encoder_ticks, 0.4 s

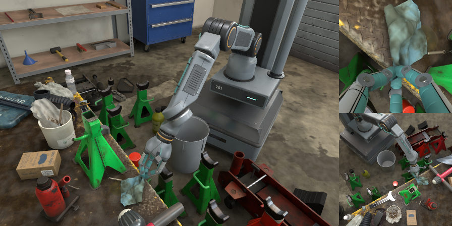R joints 1 64 71 -38 22 115, 792 -53 307, 47 -18 -87, -9 -98 16, 0, tips 0 -6 148, 7 2 149, -7 6 149. Torso joints 21. Camera 1205 296 980, -68 -43 -60, -56 83 4
2057,2780,2858,1619,2295,3354,0,0,-6,148,7,2,149,-7,6,149,21

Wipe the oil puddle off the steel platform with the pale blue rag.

2034,2789,2845,1586,2308,3396,25,0,15,135,-20,-12,129,20,-12,128,21
